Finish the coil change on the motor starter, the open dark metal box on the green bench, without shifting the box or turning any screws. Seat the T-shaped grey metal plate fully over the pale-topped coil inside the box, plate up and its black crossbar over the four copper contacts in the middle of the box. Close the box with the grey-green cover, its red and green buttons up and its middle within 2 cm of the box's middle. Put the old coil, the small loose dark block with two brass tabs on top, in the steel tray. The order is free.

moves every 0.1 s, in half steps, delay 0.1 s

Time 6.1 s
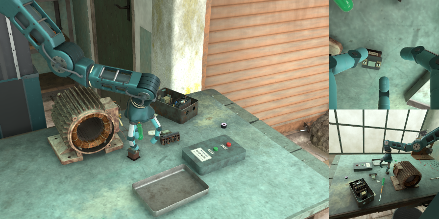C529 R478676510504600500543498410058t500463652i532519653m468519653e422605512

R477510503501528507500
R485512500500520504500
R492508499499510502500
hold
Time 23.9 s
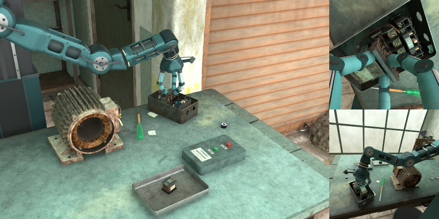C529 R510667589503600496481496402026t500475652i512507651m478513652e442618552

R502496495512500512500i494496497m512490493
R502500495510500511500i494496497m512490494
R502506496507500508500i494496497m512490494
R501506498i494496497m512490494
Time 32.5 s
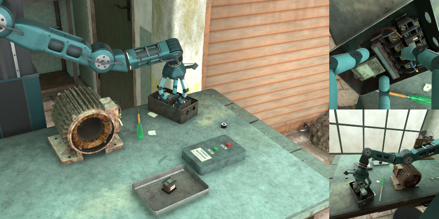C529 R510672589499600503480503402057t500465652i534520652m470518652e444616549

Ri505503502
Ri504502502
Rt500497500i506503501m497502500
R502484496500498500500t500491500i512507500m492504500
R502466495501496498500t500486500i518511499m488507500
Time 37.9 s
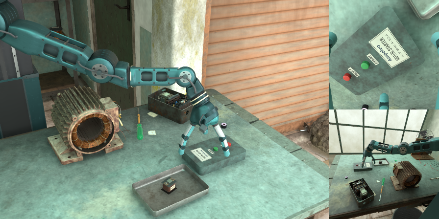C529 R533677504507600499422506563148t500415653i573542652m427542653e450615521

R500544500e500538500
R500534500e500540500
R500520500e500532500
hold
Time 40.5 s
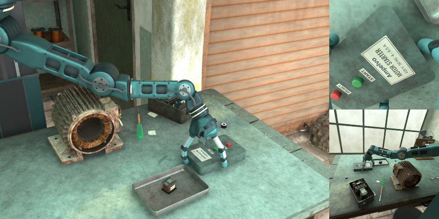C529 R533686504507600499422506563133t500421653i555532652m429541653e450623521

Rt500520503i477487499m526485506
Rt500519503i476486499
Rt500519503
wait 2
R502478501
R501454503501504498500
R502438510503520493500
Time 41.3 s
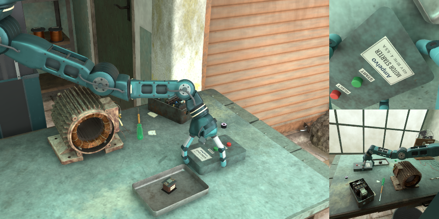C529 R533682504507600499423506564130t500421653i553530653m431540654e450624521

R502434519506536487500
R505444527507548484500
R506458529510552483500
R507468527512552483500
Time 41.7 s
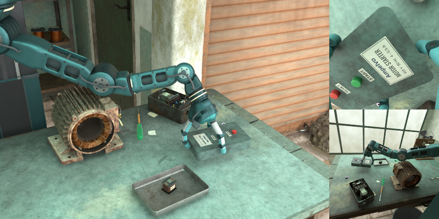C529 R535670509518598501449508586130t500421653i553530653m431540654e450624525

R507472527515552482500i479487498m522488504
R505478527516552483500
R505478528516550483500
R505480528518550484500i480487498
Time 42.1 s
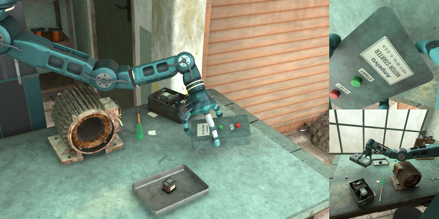C529 R537666515531595503487501599130t500421653i553530653m431540654e451621529

R505484528520550485500i480487499m521488505
R505484528522548486500i480487499
R503486528524548487500i480486499m520488505
R503486528525548487500i480486499
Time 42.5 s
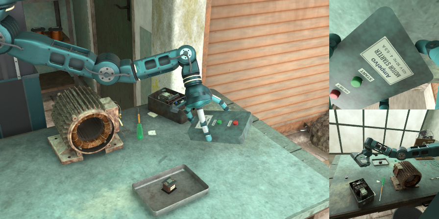C529 R538663522542590504524484596130t500421653i553530653m431540654e452617532

R502486529527548488500i480486498
R504486530529548489500i481486498
R504486530528548491500i481486498
R503488528530546492500t501521503i481486498
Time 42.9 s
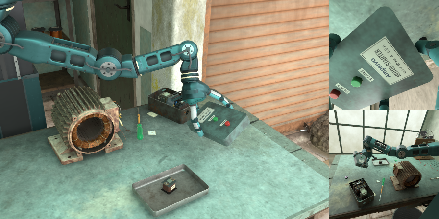C529 R539660528551586506554462575130t500421653i552530653m431540654e454613533

R502488529530546492500i481486498
R502488529531546494500i481485498m519488504
R501488531533544495500i481485499m519488505
R498490528534544498500t501521504i482485499m519488505
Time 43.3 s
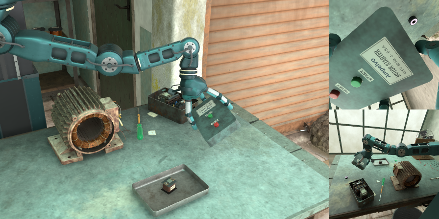C529 R540658534557582507572447546129t500421652i552530653m431540654e454611533

R497490530533544500500t501521504i482485499m519488505
R495488531533544504500t501521504i482485499m519487505
R493488530532544506500i482485498m519487504
R491490529532544508500i483485498m518487504
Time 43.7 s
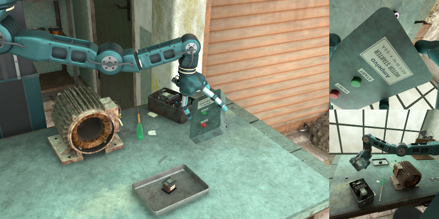C529 R539656542558581507581442499129t500421652i552530653m431540654e455609533

R489492530533542510500i483485498m518487504
R484490530531542514500i483484498m518487504
R482490529529544518500t501522504i483484499m517487504
R481492531528544520500t501522504i484484499m517487504
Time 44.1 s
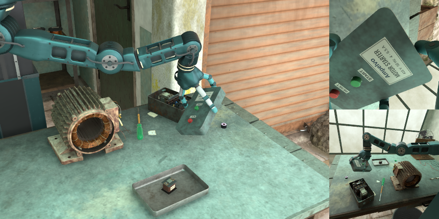C529 R536655549552585508579455459129t500421652i551530653m432539654e455609532

R480494530526544521500t501522504i484484499m517487504
R478496529525544522500i484484498m517487504
R477496531522544523500i484484498m517487504
R476496533519544526500t501521503i484484498m517487504
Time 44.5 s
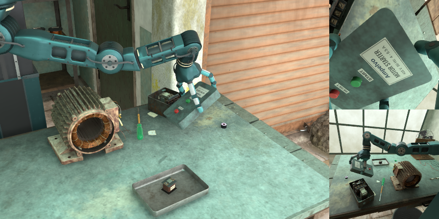C529 R531654556540591509565479427128t500421653i551530653m431540654e455610533

R475498535518546528500t501521503i484484498m517486504
R475500535515548525500t501521503i485484498m517486504
R474504537513548525500t501521504i485484499m517486505
R476506538513548525500t501521504i485484499m517486505
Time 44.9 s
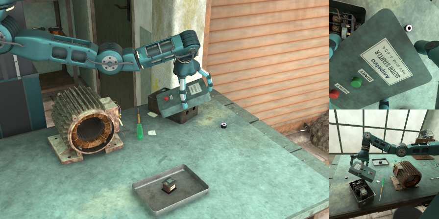C529 R526655564525597508536499407128t500422652i551530653m431540654e454613535

R477508540511548525500t501521504i485483499m516486505
R478512543506548525500t501521503i485484498m517486504
R480516544504550524500t501521503i485484498m517486504
R482520545503548521500t501521503i485484498m517486504
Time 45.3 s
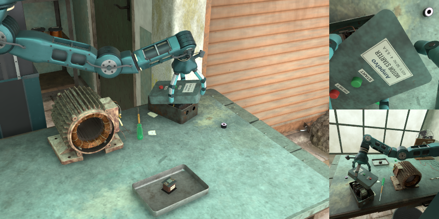C529 R521657572511599507504507400128t500422653i551529653m430540654e452617540

R484526541502544519500i485484498m517486504
R488530532501536516500i485484499m517486505
R491530524499526511500i485484499m516485505
R494528513499516506500i485484499m516485505
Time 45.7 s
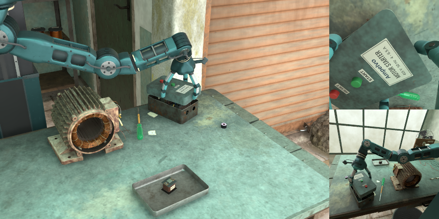C529 R518665580499600506470506405128t500422653i551529653m430540653e450619545

R495524506501508503500i485484499m517485505
R497512501i485484499m517485505
Ri485484499m517485505
Ri485484499m517485505
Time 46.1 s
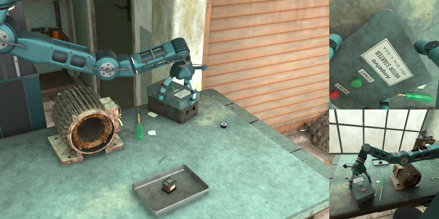C529 R518668581499600506467506406128t500422653i551529653m430540653e449621545

Ri485484499m516485505
Ri485484499m516485505
Ri485484499m516485505
Ri485484499m516485505
R498496499i485484499m516485505
R498496499501500503500i485484499m516485505
Ri485484499m516485505
Ri485484499m516484505
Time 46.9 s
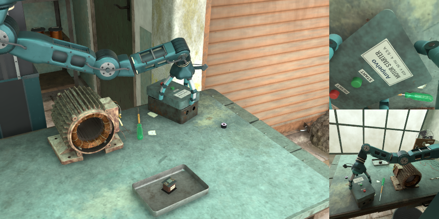C529 R517668581498600507467505406128t500423653i551529653m430540653e449620545

Ri485484499m516484505
R500498500500498500500i485484499m516484505
R504502500497494501500i485484499m516484505
R504506500497492501500i485484499m516484505
R503506499i485484499m516484505
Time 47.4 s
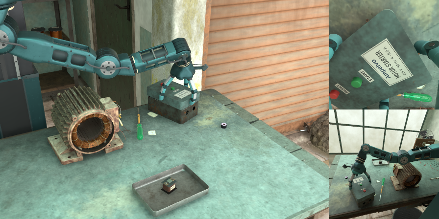C529 R518669581497600505470504405128t500423653i551529653m430540653e450617546

R500506500i485484499m516484505
R498506499i485484499m516484505
R498508499i485484499m516484505
R498508499i485484499m516484505
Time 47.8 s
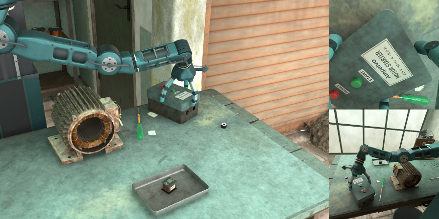C529 R518671581497600505471504404128t500423653i551529653m430540653e450617546

R498506499i485484499m516484505
Ri485484499m516484505
Ri485484499m516484505
Ri486484499m515484505
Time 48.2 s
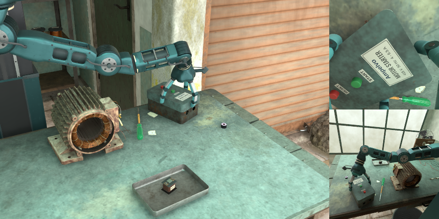C529 R518672581498600505471504404128t500423653i551529653m430541653e450617546

Ri486484499m515484505
Rt500512503i491491500m509490504
Rt500502501i498498500m502498501
R498502499t500499500i501500500m499500500
Rt500499500i501501500
R500500500t500499500i502501500
R500498500t500499500i502501500
R500492500t500495500i509505500
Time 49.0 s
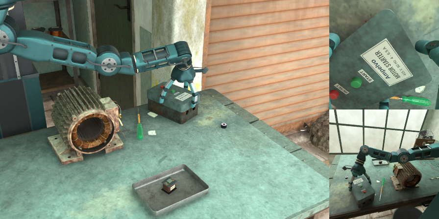C529 R518672581497600505471504404134t500419652i553531653m428542653e451617546

R500482500t500494500i516509500m499500500
R500466500t500497500i518510500
R500452500i512507499
R500442500t500502500
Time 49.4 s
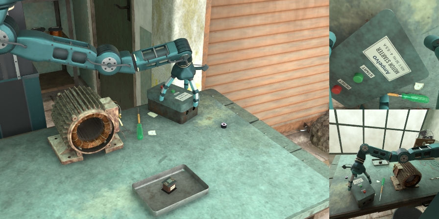C529 R518666581497600505471504404148t500414652i570541653m427542653e451616546

R498436499
R498442499
R500458500
R500472500
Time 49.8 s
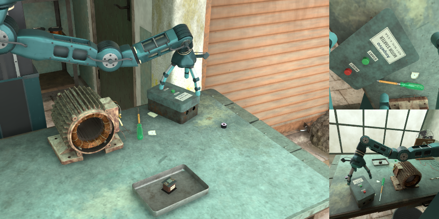C529 R518653581498600505471504404148t500416652i573542652m427542653e452611546

hold
R500496500
hold
hold
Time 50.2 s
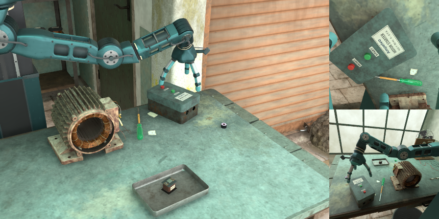C529 R518651581497600505471504404148t500416652i573542652m427542653e452610546

hold
hold
hold
hold
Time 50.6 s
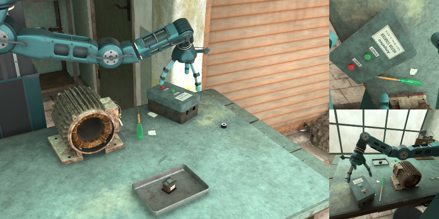C529 R518651581497600505471504404148t500416652i573542652m427542653e452610546

hold
hold
hold
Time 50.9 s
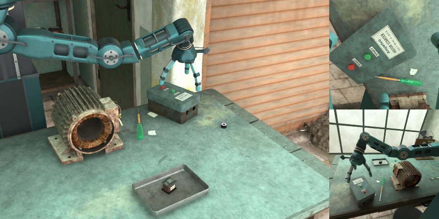C529 R518651581497600505471504404148t500416652i573542652m427542653e452610546

hold
hold
hold
hold
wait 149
done
